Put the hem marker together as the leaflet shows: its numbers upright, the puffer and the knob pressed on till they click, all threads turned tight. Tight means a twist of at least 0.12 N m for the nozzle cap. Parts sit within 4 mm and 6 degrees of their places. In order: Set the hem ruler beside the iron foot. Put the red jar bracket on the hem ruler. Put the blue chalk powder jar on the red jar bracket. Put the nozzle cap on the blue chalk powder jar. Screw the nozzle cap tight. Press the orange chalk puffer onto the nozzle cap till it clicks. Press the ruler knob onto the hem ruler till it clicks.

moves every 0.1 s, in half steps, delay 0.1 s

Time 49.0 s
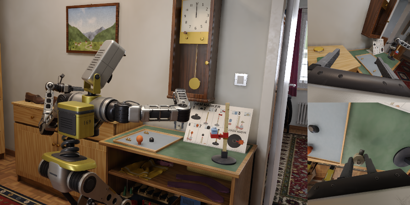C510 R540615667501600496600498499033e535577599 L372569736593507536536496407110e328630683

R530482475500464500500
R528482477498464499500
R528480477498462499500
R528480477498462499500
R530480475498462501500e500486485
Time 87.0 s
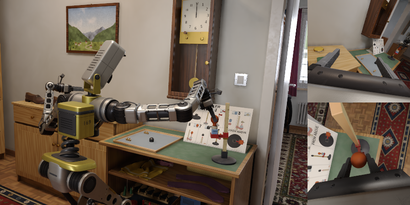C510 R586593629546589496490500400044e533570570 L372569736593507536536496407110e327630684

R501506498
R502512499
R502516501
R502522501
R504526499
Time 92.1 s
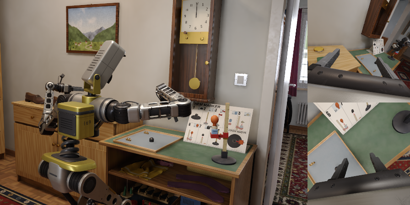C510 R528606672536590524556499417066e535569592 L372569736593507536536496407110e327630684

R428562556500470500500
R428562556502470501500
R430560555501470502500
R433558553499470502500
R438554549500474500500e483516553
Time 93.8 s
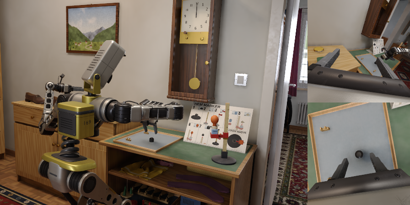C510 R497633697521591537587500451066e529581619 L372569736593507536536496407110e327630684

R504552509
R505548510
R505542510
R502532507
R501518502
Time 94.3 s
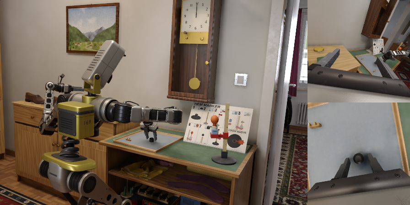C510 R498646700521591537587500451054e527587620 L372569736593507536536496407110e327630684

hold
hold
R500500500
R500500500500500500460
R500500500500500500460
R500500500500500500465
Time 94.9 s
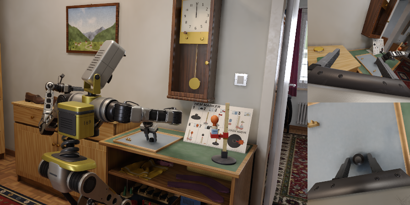C510 R498647700521591537587500451036e527588620 L372569736593507536536496407110e327630684

hold
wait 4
R500472500
R503442497
R521424483500506500500
R540420468500510500500
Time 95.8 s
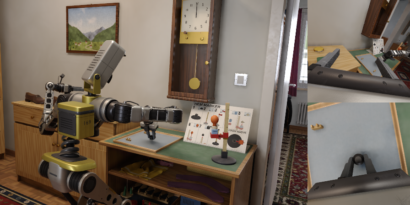C510 R499641700521591537587500451031e528585620 L372569736593507536536496407110e327630684

R556428456500514500500e523460448
R567440449498516499500e522464438
R572444444498518499500
R572444444500518500500
R572446444500518500500
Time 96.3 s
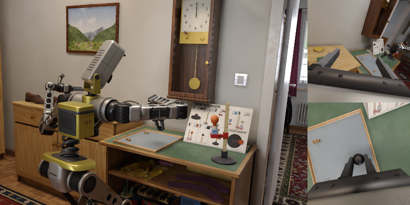C510 R514622687526591534580500440031e534576605 L372569736593507536536496407110e328630684

R572444444498518499500
R572444444498518499500
R572444446500518500500
R572444446501518498500
R572446444501518498500
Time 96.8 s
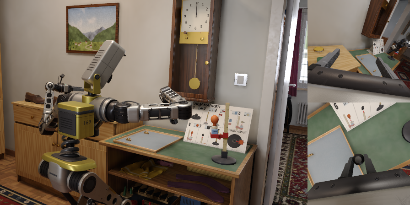C510 R534607672531591529569500427031e535572588 L372569736593507536536496407110e328630684

R572444444500518500500e496486457
R571444443498518499500e494480463
R571444443499518498500e494486469
R572446444501518498500
R572444444500518500500
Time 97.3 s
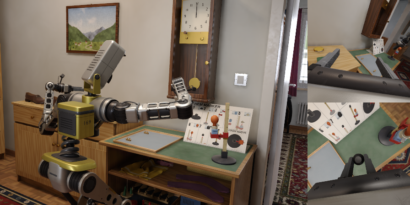C510 R554591656536590523555499417031e534568576 L372569736593507536536496407110e327630684

R571444443500518500500
R571444443501518498500
R572444444499518498500
R572444446499518498500
R569446447501516498500
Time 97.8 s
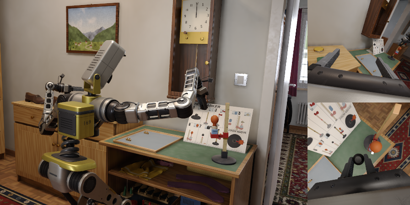C510 R574576641539590517541500409031e533565573 L372569736593507536536496407110e327630684

R563450449501516498500
R555456455499514498500
R545464465499512498500
R537470473500510500500
R521482483
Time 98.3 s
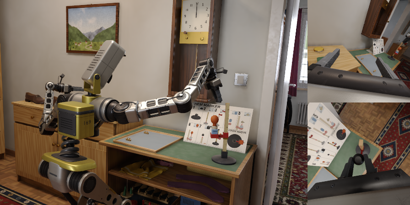C510 R590563628542590512528500404031e533559577 L372569736593507536536496407110e327630684

hold
R500500500499500498500
hold
hold
hold
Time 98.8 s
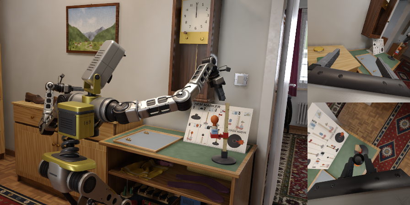C510 R593561625542590510525499403031e532558579 L372569736593507536536496407110e327630684

hold
R527502508
R550504514
R546510515
R528514510
R513516504
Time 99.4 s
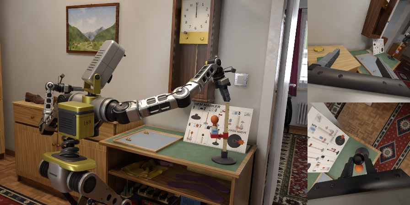C510 R601562628542590510525499403031e532555585 L372569736593507536536496407110e327630684

R504516501
R500518500502500501500
R500520500
R500514500
hold
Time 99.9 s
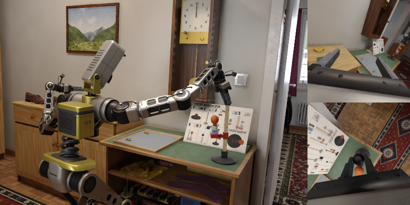C510 R602567628542590511525500403031e533558584 L372569736593507536536496407110e327630684

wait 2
R502508501
R502512501
R501516498
R502520499
R502524499
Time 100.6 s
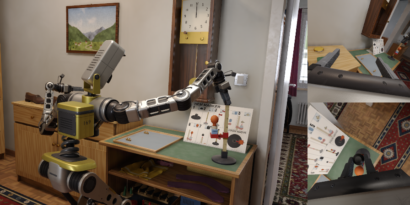C510 R602567628543589511525500403031e533559583 L372569736593507536536496407110e328630684

R502528499
R504528499
R505530497
hold
R505528497
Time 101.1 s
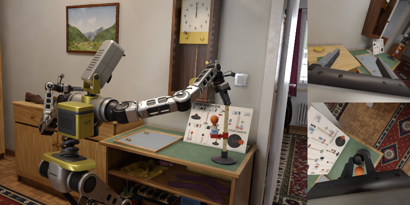C510 R601567629544589512526500403031e533559582 L372569736593507536536496407110e328630684

R505520497
R505510497
R505500497
R502492499
R500488500
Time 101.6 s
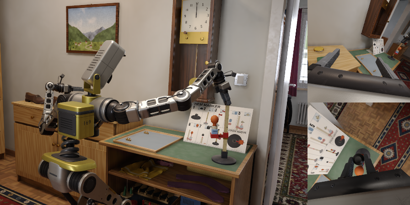C510 R602567628543590511525500403031e533558583 L372569736593507536536496407110e327630684

R498488499
R498492499
hold
hold
hold
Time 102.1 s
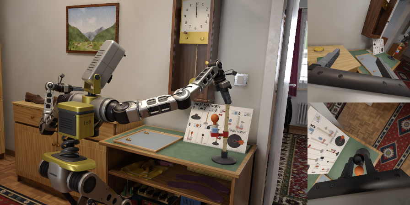C510 R602565628542590511525500403031e533557585 L372569736593507536536496407110e327630684

hold
R500504500
R500510500
R500510500
R498506499
R498504499
hold
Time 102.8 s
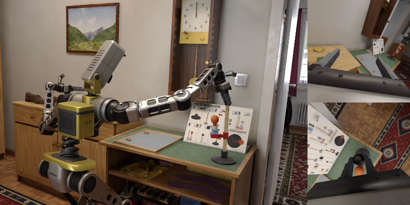C510 R602567628542590511525500403031e533558584 L372569736593507536536496407110e327630684

hold
R500504500500500500523
hold
hold
hold
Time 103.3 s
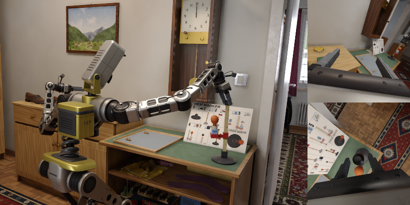C510 R602568628542590511525500403054e533559583 L372569736593507536536496407110e327630684

R494488498
R485468496e496478499
R469448491
R449436487
R439438482
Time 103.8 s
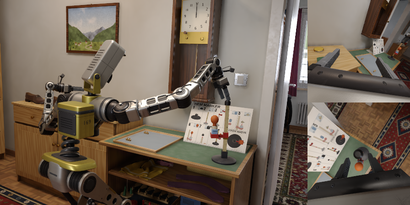C510 R597560627542590511525500403054e532555582 L372569736593507536536496407110e328629684

R433444481
R435454481e486476469
R444464486e480466463
R456472487e482468470
R469482491e487476480
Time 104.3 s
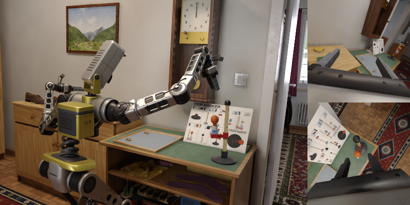C510 R580546622543590511525500403054e529549575 L372569736593507536536496407110e327630684

R483490495e491486487
R492496498
R498500499
hold
hold
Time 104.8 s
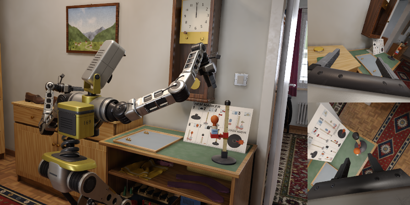C510 R577545621542590511525500403054e527546572 L372569736593507536536496407110e328630684

hold
hold
hold
hold
hold
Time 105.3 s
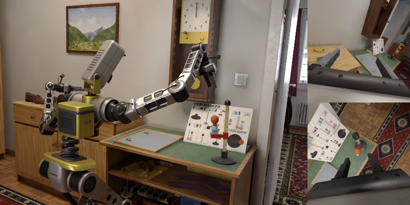C510 R577545621542590511525500403054e527546572 L372569736593507536536496407110e328630684

done
